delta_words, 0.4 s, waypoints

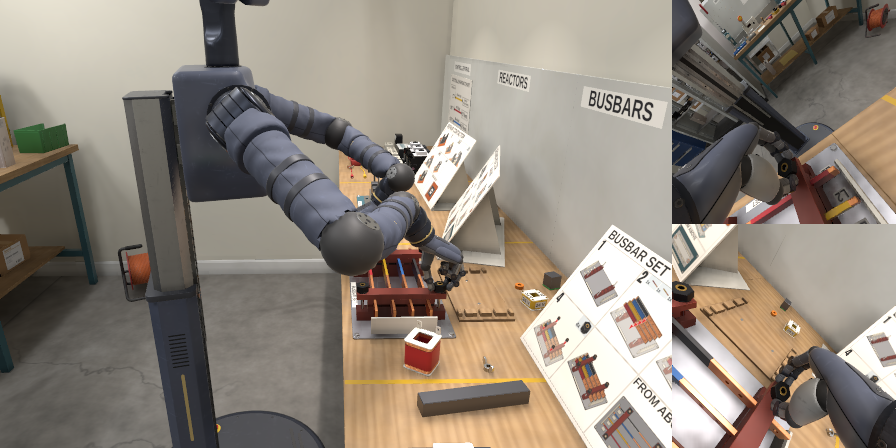R 230 525 988, 0 100 0, 98 0 21, 23, tips 15 28 124, 24 66 126, 6 67 125, -10 42 56, -22 41 51. L 54 525 1208, 0 100 0, 100 0 -4, 22, tips 17 -28 124, 24 -64 125, 6 -65 125, -10 -43 56, -22 -42 51. Base. Camera 1464, 0 36 93, 100 1 0

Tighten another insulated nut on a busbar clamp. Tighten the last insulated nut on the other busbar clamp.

R left 1 near 2 ccw 11 open 15t500492500i500510499m500509500r500499503l500500501 L left 1 near 1 ccw 11 open 14t499508500i499490500m500491500r500502504l500502502 B500500500
